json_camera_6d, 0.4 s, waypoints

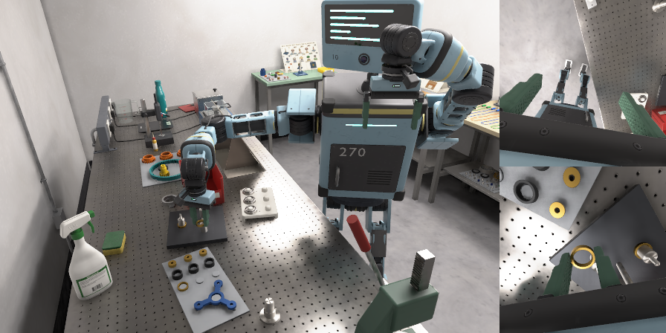R -170 190 1257, 4 88 47, -94 -12 31, 32. L 363 -111 948, 5 89 46, -98 -4 18, 110. Base. Camera 833, -5 -89 -46
{"right": {"position": [-0.170, 0.190, 1.257], "rotation": [-0.334, 0.458, -0.824, -0.941, -0.121, 0.315], "gripper": 0.032}, "left": {"position": [0.363, -0.111, 0.948], "rotation": [-0.178, 0.460, -0.870, -0.983, -0.036, 0.182], "gripper": 0.110}, "base": [0.000, 0.000, 0.000]}

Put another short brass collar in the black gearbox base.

{"right": {"position": [-0.172, 0.170, 1.301], "rotation": [-0.338, 0.458, -0.822, -0.940, -0.123, 0.317], "gripper": 0.023}, "left": {"position": [0.363, -0.110, 0.948], "rotation": [-0.179, 0.460, -0.870, -0.983, -0.037, 0.182], "gripper": 0.110}, "base": [0.000, 0.000, 0.001]}
